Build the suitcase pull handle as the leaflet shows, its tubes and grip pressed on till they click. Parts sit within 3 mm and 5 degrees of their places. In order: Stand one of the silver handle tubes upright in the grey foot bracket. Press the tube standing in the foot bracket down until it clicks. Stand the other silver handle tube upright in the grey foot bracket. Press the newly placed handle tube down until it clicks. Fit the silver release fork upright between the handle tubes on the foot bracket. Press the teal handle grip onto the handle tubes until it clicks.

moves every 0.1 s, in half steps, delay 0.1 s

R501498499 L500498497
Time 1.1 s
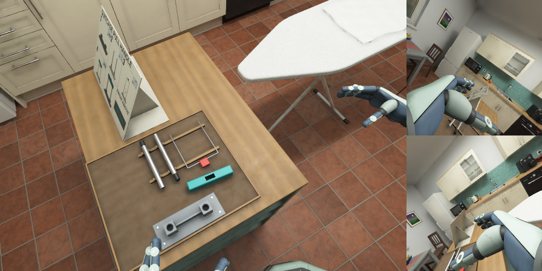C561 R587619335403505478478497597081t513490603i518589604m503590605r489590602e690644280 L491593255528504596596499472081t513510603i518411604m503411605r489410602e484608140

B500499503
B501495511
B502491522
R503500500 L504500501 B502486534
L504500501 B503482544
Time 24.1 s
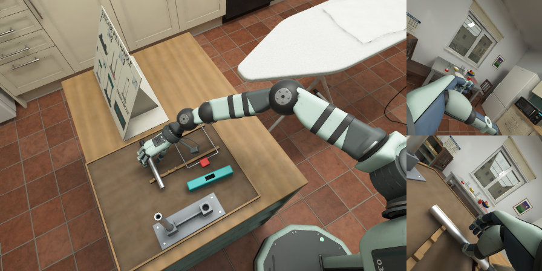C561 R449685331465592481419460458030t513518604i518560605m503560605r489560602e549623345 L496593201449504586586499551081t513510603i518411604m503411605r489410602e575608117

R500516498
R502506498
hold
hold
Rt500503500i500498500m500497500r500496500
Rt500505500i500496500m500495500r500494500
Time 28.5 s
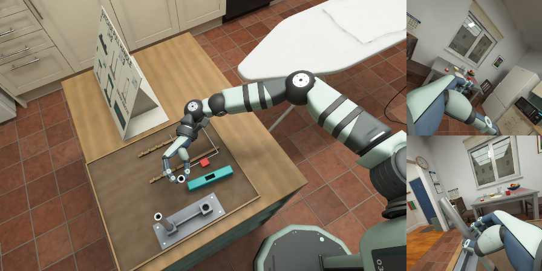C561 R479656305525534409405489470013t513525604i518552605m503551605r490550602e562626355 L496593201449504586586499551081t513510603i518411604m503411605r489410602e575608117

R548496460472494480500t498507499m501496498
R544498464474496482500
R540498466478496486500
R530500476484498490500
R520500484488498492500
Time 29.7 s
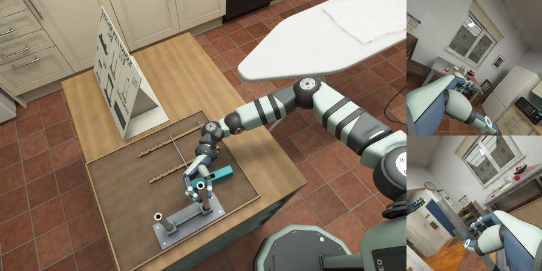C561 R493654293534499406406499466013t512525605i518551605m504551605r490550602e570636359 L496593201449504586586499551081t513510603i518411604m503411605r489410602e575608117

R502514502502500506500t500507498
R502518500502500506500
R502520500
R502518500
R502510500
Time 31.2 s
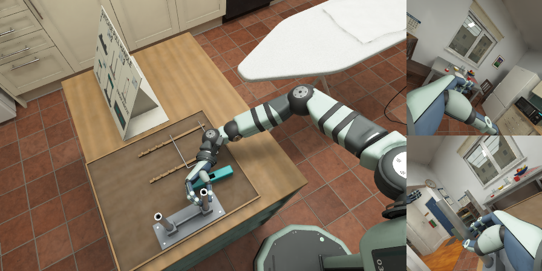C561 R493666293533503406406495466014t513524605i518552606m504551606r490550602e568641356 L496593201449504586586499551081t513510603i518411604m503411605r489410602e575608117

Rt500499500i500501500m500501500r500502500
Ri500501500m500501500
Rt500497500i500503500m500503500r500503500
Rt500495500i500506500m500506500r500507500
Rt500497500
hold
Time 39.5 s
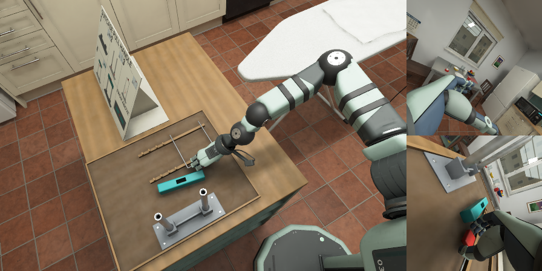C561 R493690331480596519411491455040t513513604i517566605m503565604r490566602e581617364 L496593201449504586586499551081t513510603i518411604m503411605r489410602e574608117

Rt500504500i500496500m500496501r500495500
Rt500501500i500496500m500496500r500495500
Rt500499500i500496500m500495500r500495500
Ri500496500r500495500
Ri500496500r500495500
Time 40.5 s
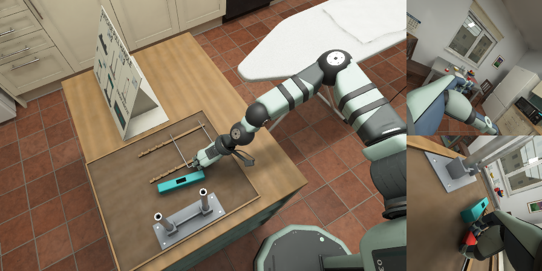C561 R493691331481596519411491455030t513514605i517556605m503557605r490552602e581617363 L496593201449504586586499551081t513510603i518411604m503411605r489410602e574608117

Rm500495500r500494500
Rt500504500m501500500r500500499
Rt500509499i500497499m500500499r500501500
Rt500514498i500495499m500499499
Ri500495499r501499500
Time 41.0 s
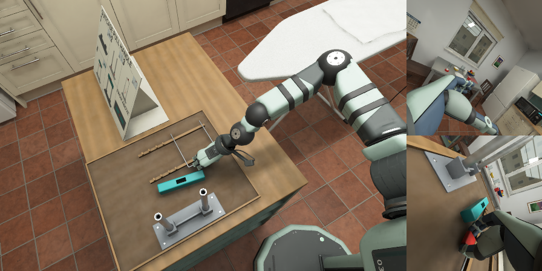C561 R493691331481596519411491455028t513515605i517555605m504555605r489551602e581617363 L496593201449504586586499551081t513510603i518411604m503411605r489410602e574608117

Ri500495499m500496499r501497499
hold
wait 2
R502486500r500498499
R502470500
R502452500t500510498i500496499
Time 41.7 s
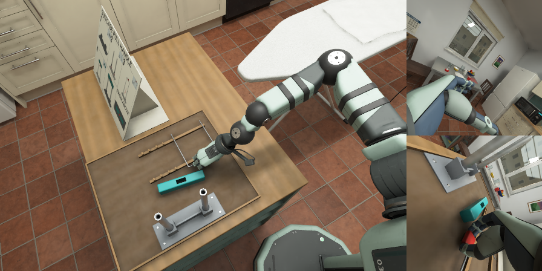C561 R494689331481596519411492455026t513516605i518554605m503555605r489551602e581617363 L496593201449505586586499551081t513510603i518411604m503411605r489410602e574608117

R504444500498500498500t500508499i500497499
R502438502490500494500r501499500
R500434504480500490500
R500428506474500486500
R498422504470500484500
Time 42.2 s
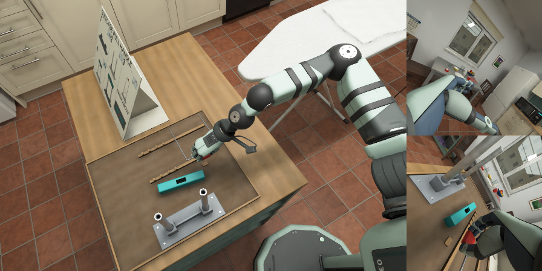C561 R494671331488599506411492456026t513516605i518555605m504555605r489550602e584612364 L496593201449504586586499551081t513510603i518411604m503411605r489410602e574608117

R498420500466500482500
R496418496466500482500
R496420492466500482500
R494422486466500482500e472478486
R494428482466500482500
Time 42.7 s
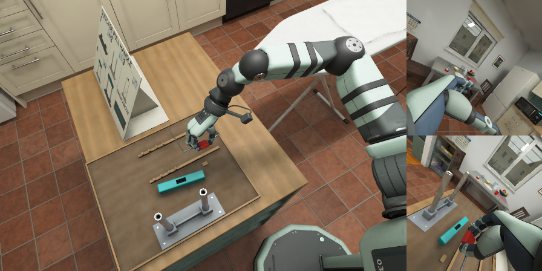C561 R493652329503597477410493458026t513516605i518555605m504555605r489550602e581606362 L496593201449504586586499551081t513510603i518411604m503411605r489410602e574608117

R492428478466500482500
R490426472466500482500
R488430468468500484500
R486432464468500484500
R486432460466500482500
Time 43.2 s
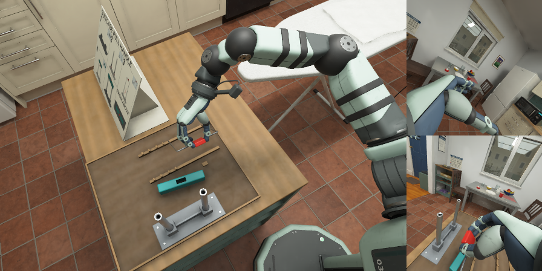C561 R490630320519582445409494460026t513516605i518555605m504555605r489550602e571599355 L496593201449504586586499551081t513510603i518411604m503411605r489410602e574608117

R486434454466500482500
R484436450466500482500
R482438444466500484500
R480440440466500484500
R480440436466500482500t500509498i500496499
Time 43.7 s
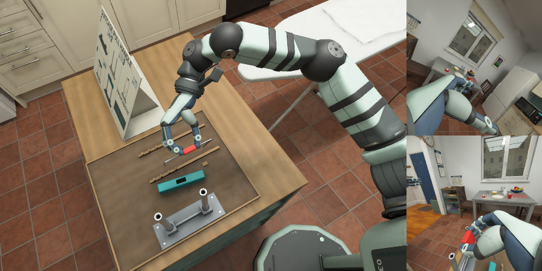C561 R485612305531556423408497460026t513516605i518555605m504555605r489550602e562599350 L496593201449504586586499551081t513510603i518411604m503411605r489410602e574608117

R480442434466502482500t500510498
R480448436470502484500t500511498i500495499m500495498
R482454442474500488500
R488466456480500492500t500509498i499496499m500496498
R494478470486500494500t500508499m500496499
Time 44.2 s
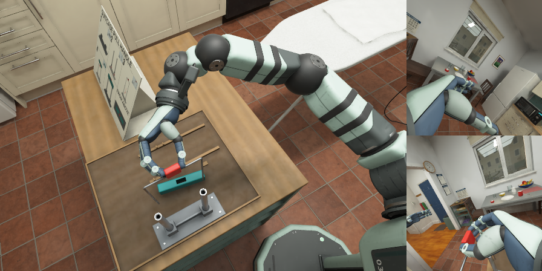C561 R480599290537531412408499461026t513516604i518555605m504555605r490550602e554603346 L496593201449504586586499551081t513510603i518411604m503411605r489410602e575608117

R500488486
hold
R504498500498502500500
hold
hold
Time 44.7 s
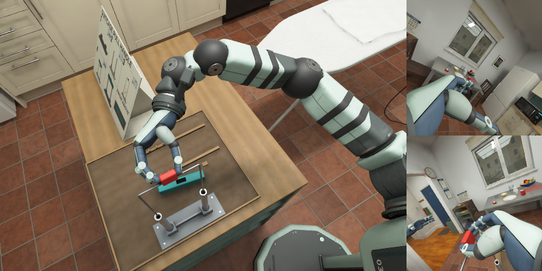C561 R479596287537526411408499462026t513516605i517555605m504555605r490550602e553605345 L496593201449504586586499551081t513510603i518411604m503411605r489410602e575608117

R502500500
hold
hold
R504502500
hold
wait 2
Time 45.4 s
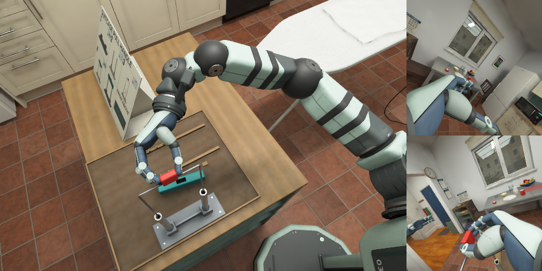C561 R479597287537526411408499462026t513516605i517555605m504555605r490550602e553606345 L496593201449504586586499551081t513510603i518411604m503411605r489410602e575608117

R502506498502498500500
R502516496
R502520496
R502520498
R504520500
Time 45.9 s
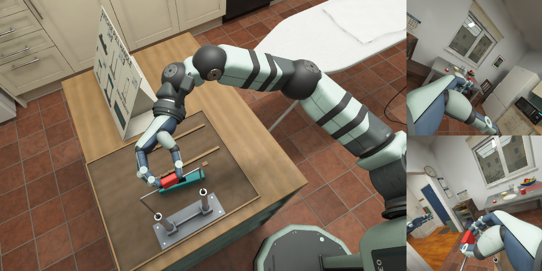C561 R479601287538526411408499461026t513516605i517555605m504555605r490550602e553607346 L496593201449504586586499551081t513510603i518411604m503411605r489410602e575608117

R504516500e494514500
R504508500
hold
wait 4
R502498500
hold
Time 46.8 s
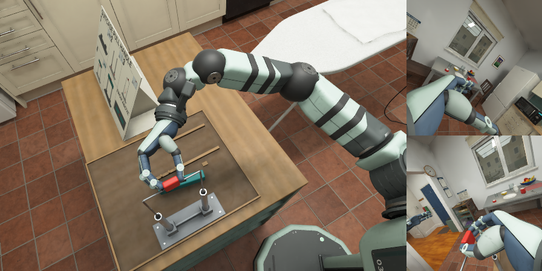C561 R479604287538526411408500461026t513516605i517555605m504555605r490550602e552610346 L496593201449504586586499551081t513510603i518411604m503411605r489410602e575608117

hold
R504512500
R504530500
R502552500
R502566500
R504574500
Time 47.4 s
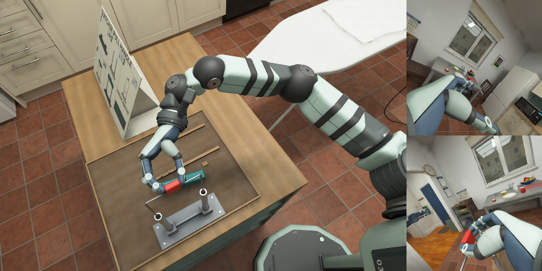C561 R479610287538526411408499461026t513516605i517555605m504555605r490550602e553613347 L496593201449504586586499551081t513510603i518411604m503411605r489410602e575608117

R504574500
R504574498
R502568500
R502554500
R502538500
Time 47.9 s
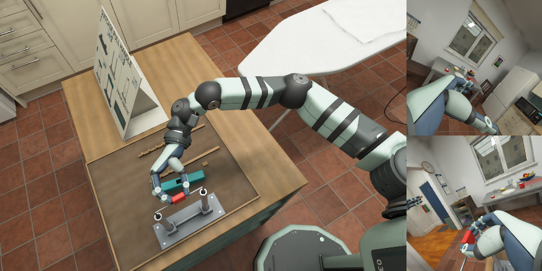C561 R479630287537526411408499461026t513516605i517555605m504555605r490550602e555623350 L496593201449504586586499551081t513510603i518411604m503411605r489410602e575608117

R504526500
R504522498t499506499i500498500m500497499r500499500
R502512498t500502500i500499500m500499500r500499500
Rt500499500i500501500m500501500r500501500
hold
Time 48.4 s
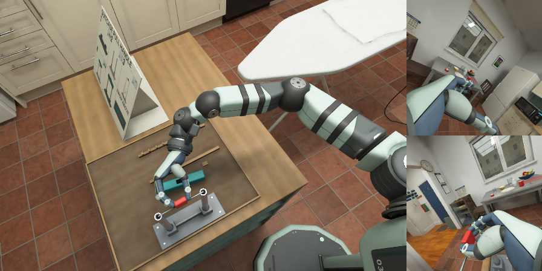C561 R479638287537527411408499461027t513515605i517555605m504555606r489550602e555627350 L496593201449504586586499551081t513510603i518411604m503411605r489410602e575608117

Rt500499500i500501500m500501500r500502500
Rt500499500i500501500m500501500r500502500
Rt500497500i500503500m500503500r500504500
Rt500496500i500507500m500509500r500509500
Rt500498500i500507500m500510499r501510500
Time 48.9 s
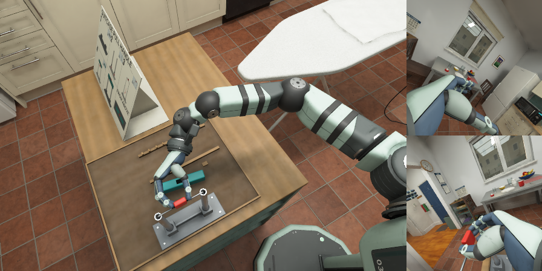C561 R479638287537527411408500461033t513513605i517558605m504558606r489553602e555627350 L496593201449504586586499551081t513510603i518411604m503411605r489410602e575608117

Rt500501500m500506500r500512500
Rr500507500
Rt500502500i500501500m500499500
hold
hold
R498492512t500499500i500502500m500502500r500502500
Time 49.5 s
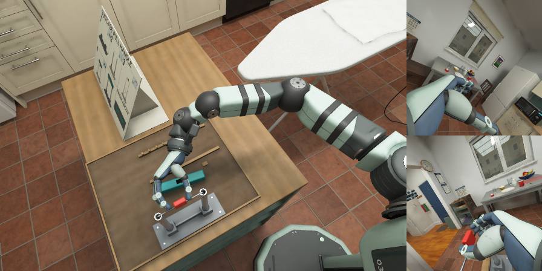C561 R479638287537527411408500461039t513513605i517564605m504565605r489565602e555627350 L496593201449504586586499551081t513510603i518411604m503411605r489410602e575608117

R494484526m500502500
R498472536502498506500
R510466538506494510500i500501500
R528462532510488518500
R542460524512484526500
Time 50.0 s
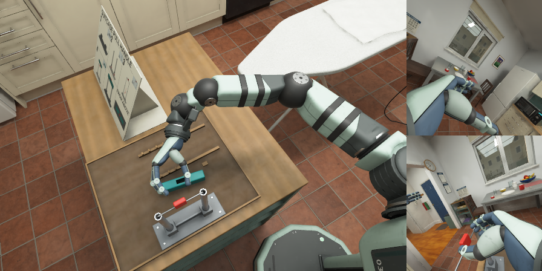C561 R480631295539533414410494457041t513513605i517566605m504567605r489567602e556619351 L496593201449504586586499551081t513510603i518411604m503411605r489410602e575608117

R544466518512482528500
R540474518512482528500
R532482516512482528500
R526488516514482530500
R522496514514482530500
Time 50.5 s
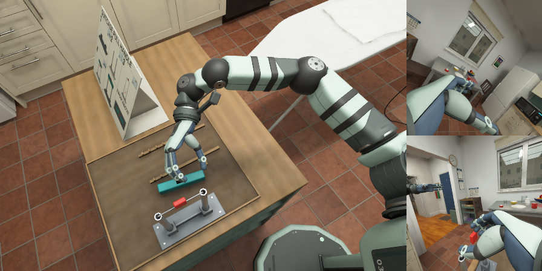C561 R489626300541552425421479442042t513513605i517566605m504567605r489567602e560612353 L496593201449504586586499551081t513510603i518411604m503411605r489410602e575608117

R520500512514482528500
R516506512514482528500
R512512512514482528500
R508516512512482528500
R506520512512482530500
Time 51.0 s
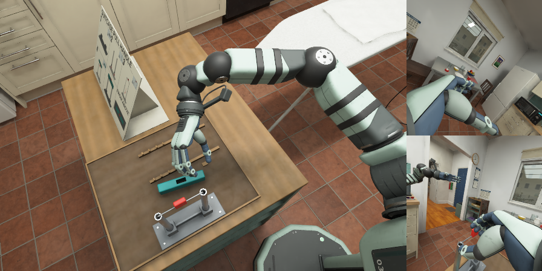C561 R493628304535572440440468427042t513513605i517566605m504567605r489567602e562604352 L496593201449504586586499551081t513510603i518411604m503411605r489410602e575608117

R504524510514482528500
R502526510514482528500
R498528510512482528500
R496534508514480530500
R494538508514482530500
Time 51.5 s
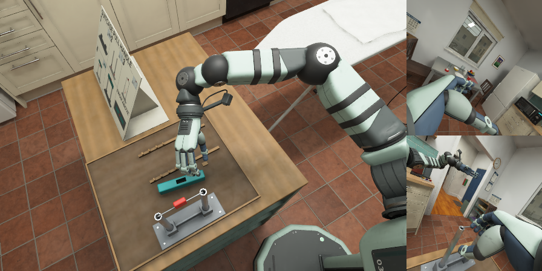C561 R492636307523586455463465414042t513513605i517566605m504567605r489567602e561600350 L496593201449504586586499551081t513510603i518411604m503411605r489410602e575608117

R494538510514482528500
R492540510512482528500
R490544508512482530500
R490548508514482530500
R488548508514482528500
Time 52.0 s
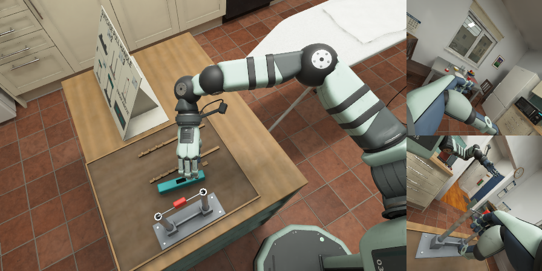C561 R489648310504595469488469406042t513513605i517566605m504567605r489567602e559598348 L496593201449504586586499551081t513510603i518411604m503411605r489410602e575608117

R486550508512482528500
R484552508512484528500
R484554508514484530500
R482556508514482530500e482518492
R480558508514482530500
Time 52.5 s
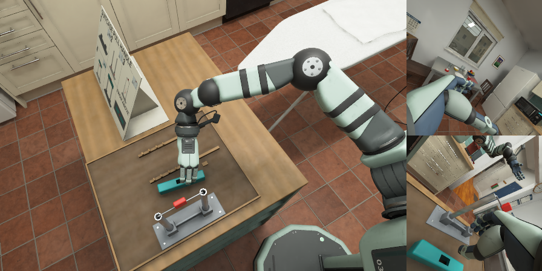C561 R483663313482596480511482402042t513513605i517566605m504567605r489567602e556599345 L496593201449504586586499551081t513510603i518411604m503411605r489410602e575608117

R480558508512482528500
R484554506512484526500
R486544506510486522500
R490530504506490516500
R494520504504494512500
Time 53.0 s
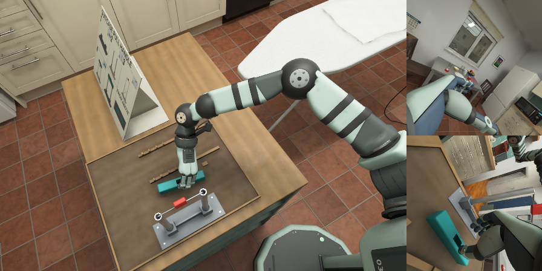C561 R477678315462592486528497404042t513513605i517566605m504567605r489567602e551604343 L496593201449504586586499551081t513510603i518411604m503411605r489410602e575608117

R500510502
hold
hold
hold
R496510498
R490524496
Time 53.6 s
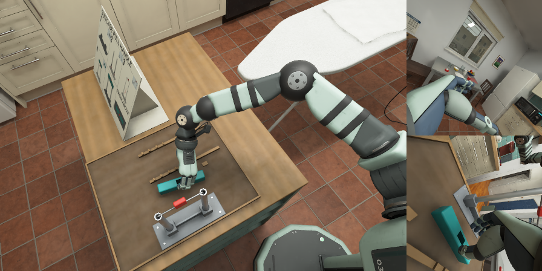C561 R476680315459590486530499405042t513513605i517566605m504567605r489567602e550606343 L496593201449504586586499551081t513510603i518411604m503411605r489410602e575608117

R492530496
R496530498
R500528498
R502524498
R502512500
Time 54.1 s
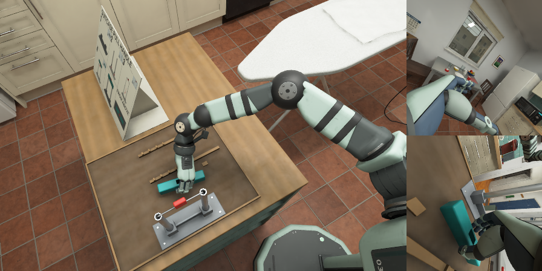C561 R474688315459590486530499405042t513513605i517566605m504567605r489567602e547611341 L496593201449504586586499551081t513510603i518411604m503411605r489410602e575608117

hold
R502498500
Rt500502500i500498500m500498500r500498500
Rt500505500i500495500m500495500r500495500
Rt500505500
Rt500505500i500495500m500495500r500495500
Rt500505500i500495500m500495500r500495500
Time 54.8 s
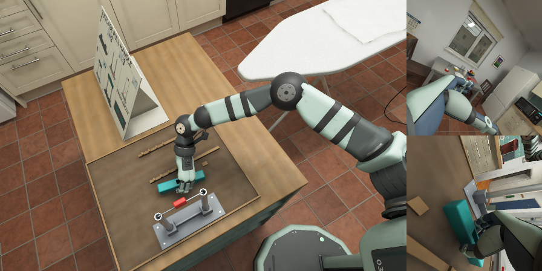C561 R474689315459590486530499405033t513516605i517562605m504563605r489563602e547612341 L496593201449504586586499551081t513510603i518411604m503411605r489410602e575608117

Rt500505500i500495500m500495500r500495500
Rt500505500i500495500m500495500r500495500
Rt499500500i501500500m500498500r500495500
Rt500508498i500497499r500495500
Rt501515496i500494498m500498499r500498499
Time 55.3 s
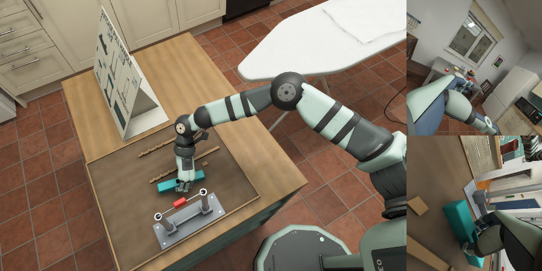C561 R474689315459590486530499405027t513518605i518558605m504558606r489557603e547612341 L496593201449504586586499551081t513510603i518411604m503411605r489410602e575608117

Rt501520494i499491497m500497498r500497499
hold
Ri500489498m500495499
Rm500495499
Rt500517495
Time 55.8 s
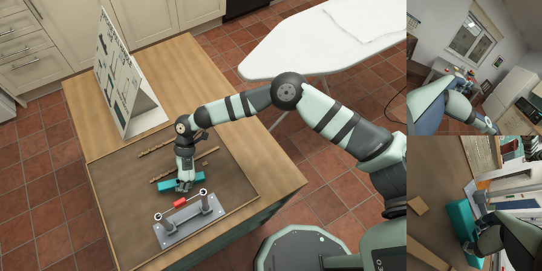C561 R474689315459590486530499405024t514521604i517558605m503558605r489557602e547612341 L496593201449504586586499551081t513510603i518411604m503411605r489410602e575608117

R502496500i500489497
R502484500
R502468500
R504452500500498500500
R504440498
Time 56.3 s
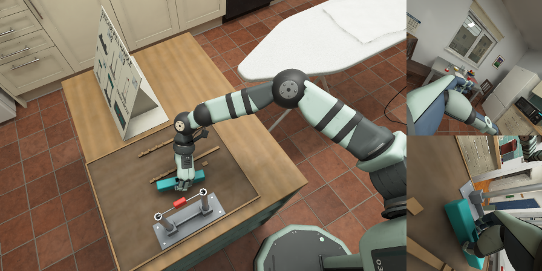C561 R474685315459590486530499405024t514521604i518558606m503558605r489557602e548610341 L496593201449504586586499551081t513510603i518411604m503411605r489410602e575608117

R502422498502498500500
R504408496500496500500
R504398492500496500500
R504396490500496500500
R506396486500494500500
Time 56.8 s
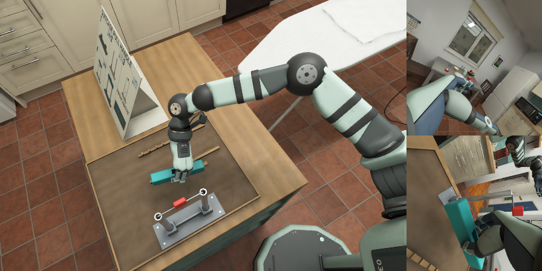C561 R475659313460590485533499406024t514521604i518558605m503558605r489557602e553595340 L496593201449504586586499551081t513510603i518411604m503411605r489410602e575608117

R506396480500494500500
R508400470500494500500
R510406458500492500500
R514418442500492500500
R518436428500490500500
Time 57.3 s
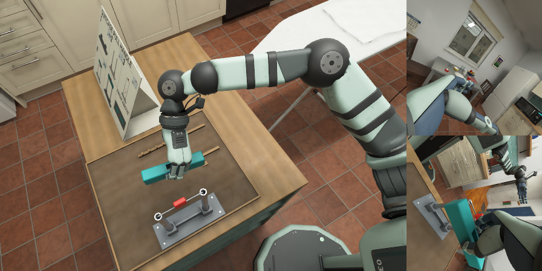C561 R477633303461590483540500408024t514521604i518558605m503558605r489557602e556584335 L496593201449504586586499551081t513510603i518411604m503411605r489410602e575608117

R520462424500490500500
R518486426500492500500
R514500446498496500500e492502494
R510502466498498500500t499517495r501496499e490508498
R506502484
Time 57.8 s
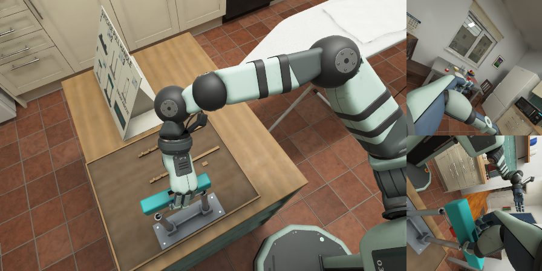C561 R480628287462590480545499411024t514521604i518558605m503558605r489557602e556580332 L496593201449504586586499551081t513510603i518411604m503411605r489410602e575608117

hold
hold
hold
R504502502500494500500
R504504502500490498500
R504510500500492498500
